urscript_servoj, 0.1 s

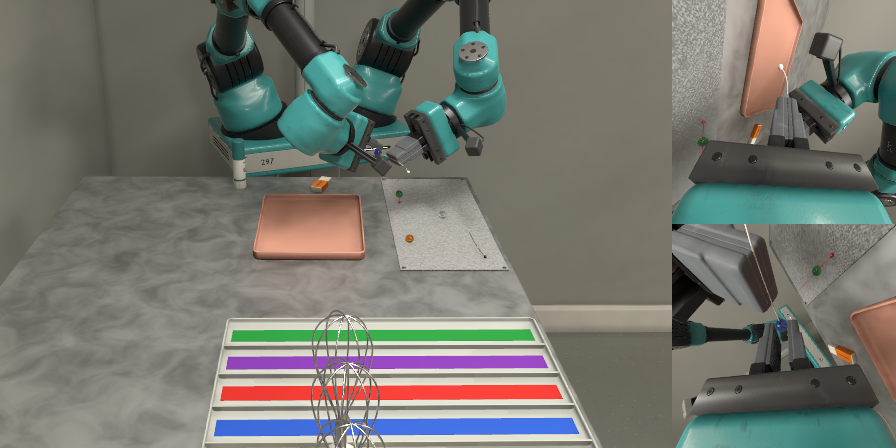R joints -1 52 69 36 90 -26, 650 -124 105, -44 77 -46, 13 -45 -88, 13. L joints -16 56 70 55 51 -22, 716 -98 111, 6 -89 -45, -6 -46 89, 0. Camera 1882 -697 559, -84 35 -41, 38 93 1
servoj([-0.0236, 0.9108, 1.2040, 0.6197, 1.5761, -0.4616]) # right
rq_move(221) # right
servoj([-0.2728, 0.9711, 1.2268, 0.9561, 0.8943, -0.3768]) # left
rq_move(255) # left

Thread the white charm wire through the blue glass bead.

rq_move(254) # right
servoj([-0.2740, 0.9697, 1.2308, 0.9580, 0.8920, -0.3787]) # left
